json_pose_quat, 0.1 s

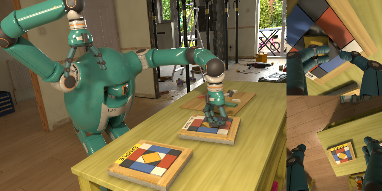R 357 -257 326, 0 0 -100, 0 100 0, 126, tips 0 -75 146, 12 74 147, -12 74 147. L 653 130 45, 1 0 -100, 93 -36 1, 19, tips 0 19 130, 12 -17 131, -12 -17 131. Base. Camera 1192 -651 468, -76 59 -28, 64 76 -10
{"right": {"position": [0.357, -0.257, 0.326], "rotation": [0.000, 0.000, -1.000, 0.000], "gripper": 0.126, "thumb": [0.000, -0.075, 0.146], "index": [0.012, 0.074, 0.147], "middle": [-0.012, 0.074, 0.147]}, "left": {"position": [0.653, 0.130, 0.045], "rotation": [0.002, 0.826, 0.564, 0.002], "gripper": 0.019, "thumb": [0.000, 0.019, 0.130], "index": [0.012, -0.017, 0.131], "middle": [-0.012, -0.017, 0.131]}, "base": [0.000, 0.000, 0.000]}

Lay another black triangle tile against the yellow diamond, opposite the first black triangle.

{"left": {"position": [0.653, 0.130, 0.043], "rotation": [0.002, 0.823, 0.568, 0.002], "gripper": 0.004, "thumb": [0.000, 0.013, 0.126], "index": [0.012, -0.012, 0.128], "middle": [-0.012, -0.012, 0.129]}}
